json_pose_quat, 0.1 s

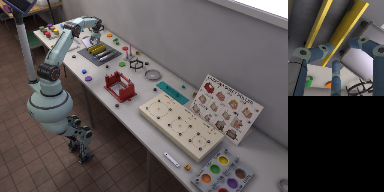R 593 305 92, 0 24 -97, -1 97 24, 40, tips 0 -14 147, 30 17 147, -30 17 147. Base. Camera -470 -1411 1250, 51 51 -69, 70 -71 0
{"arm": {"position": [0.593, 0.305, 0.092], "rotation": [0.001, -0.005, 0.993, 0.120], "gripper": 0.040, "thumb": [0.000, -0.014, 0.147], "index": [0.030, 0.017, 0.147], "middle": [-0.030, 0.017, 0.147]}, "base": [0.000, 0.000, 0.000]}

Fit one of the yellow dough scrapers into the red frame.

{"arm": {"position": [0.591, 0.306, 0.089], "thumb": [0.000, -0.013, 0.146], "index": [0.031, 0.018, 0.147], "middle": [-0.031, 0.018, 0.147]}}
